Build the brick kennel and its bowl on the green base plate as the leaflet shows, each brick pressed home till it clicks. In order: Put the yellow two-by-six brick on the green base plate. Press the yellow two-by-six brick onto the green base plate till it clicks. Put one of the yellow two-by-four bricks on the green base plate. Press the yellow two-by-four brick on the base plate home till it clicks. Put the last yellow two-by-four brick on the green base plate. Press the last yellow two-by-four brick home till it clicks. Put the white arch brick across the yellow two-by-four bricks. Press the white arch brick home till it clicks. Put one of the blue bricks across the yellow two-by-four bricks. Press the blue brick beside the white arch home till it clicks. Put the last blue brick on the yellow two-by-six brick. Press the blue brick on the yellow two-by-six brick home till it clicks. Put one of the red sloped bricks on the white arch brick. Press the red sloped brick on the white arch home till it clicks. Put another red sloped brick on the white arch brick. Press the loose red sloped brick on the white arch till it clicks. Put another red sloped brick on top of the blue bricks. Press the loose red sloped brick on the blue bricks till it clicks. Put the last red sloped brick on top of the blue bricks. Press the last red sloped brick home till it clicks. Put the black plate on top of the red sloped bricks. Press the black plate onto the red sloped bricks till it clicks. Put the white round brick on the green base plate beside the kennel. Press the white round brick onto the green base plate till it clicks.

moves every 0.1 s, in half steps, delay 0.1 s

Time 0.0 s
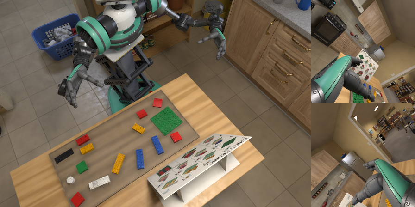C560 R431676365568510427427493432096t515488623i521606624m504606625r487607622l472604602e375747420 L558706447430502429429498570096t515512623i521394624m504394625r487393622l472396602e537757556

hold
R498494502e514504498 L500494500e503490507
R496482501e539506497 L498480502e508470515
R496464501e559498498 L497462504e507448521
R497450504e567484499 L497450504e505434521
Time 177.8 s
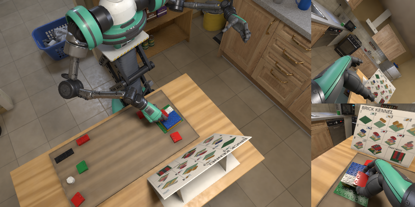C560 R500763389538587530561501421027t515517624i516574625m506545563r490542556l478542551e384735413 L594706471457502410410498543096t515512623i521394624m504394625r487393622l472396602e526732571

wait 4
Rt501511498i501490498r500501500
R500500500t500501500i500499500r500500499
Rt500499500i500501500r500499500
Rt500498500i500501500r500499500
Rt500498500i500502500
R500494500t500498500i500502500r500501500
R500478500t500495500i500507500m500499504r500500503l500499503
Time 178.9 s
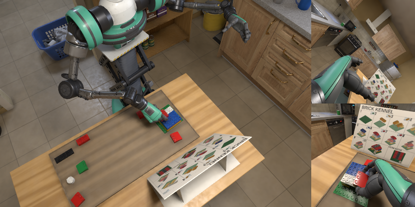C560 R500763389538587530561501421031t515514624i516577625m506545563r490541556l478542551e384735413 L594706471457502410410498543096t515512623i521394624m504394625r487393622l472396602e526732571

R496462504502502500500t500496500m500499506r500498504
R473472523510502504500m500500506r500499507l501498506
R452492540516500507500m500500506r500500504l500499503
R460506534512500505500m500500505r500499503
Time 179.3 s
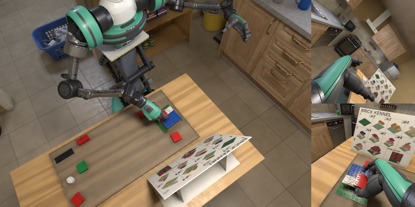C560 R497758391537587533560505420038t515510624i516583625m506544569r490540561l478540555e380733412 L594707471457502410410498543096t515512623i521394624m504394625r487393622l472396602e526732571

R483510515506500502500m500499504r500500502l500500502
R500520502m500500503r500500502
R504528498r500500502
R500538500i499501500m500500501r500500502l501500502
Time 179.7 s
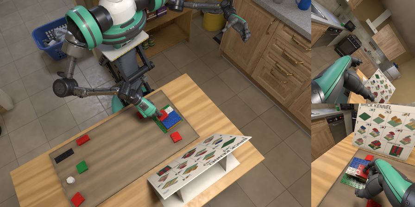C560 R493760394537586536560508420037t515510624i516581625m506544574r490540564l478540558e378733413 L594706471457502410410498543096t515512623i521394624m504394625r487393622l472396602e526732570

R498546504
R500546506i498505501
R502544506i497505501l500499501
Ri496506501
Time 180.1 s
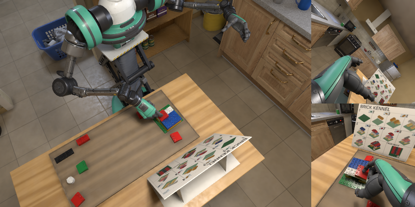C560 R493761394539586534560504420036t515510624i517579624m506544574r490540566l479540559e377733415 L593706472457502410410498543096t515512623i521394624m504394625r487393622l472396602e526732570

R500540508i496508501
R500526508i495509501
R500508506i495510501
R502492504
